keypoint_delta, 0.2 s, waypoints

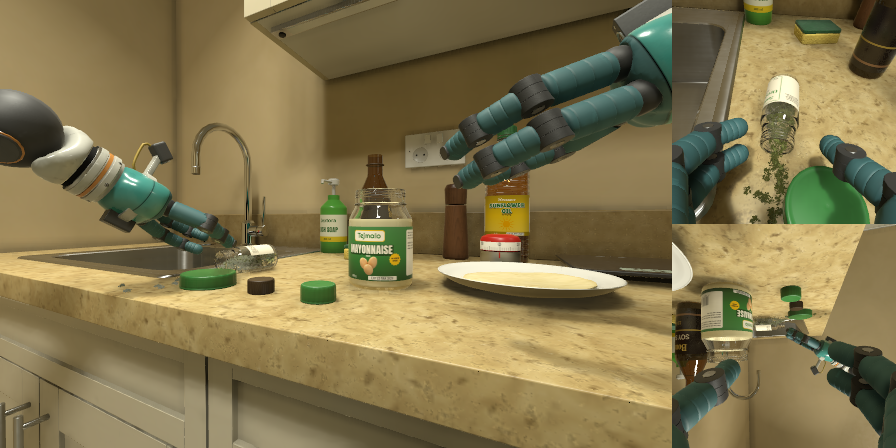R 119 -43 252, -72 40 57, -62 0 -79, 68, tips 0 -43 146, 12 42 147, -12 42 147. L -186 30 468, 52 50 69, 81 -5 -58, 55, tips 0 37 145, 12 -36 146, -12 -36 147. Camera 87, 0 1 100, 100 0 0

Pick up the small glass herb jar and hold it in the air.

R500500500498499497503499504t500500500i500500500m500500500 L499505499504500497500491507t500500500i500500500m500500500
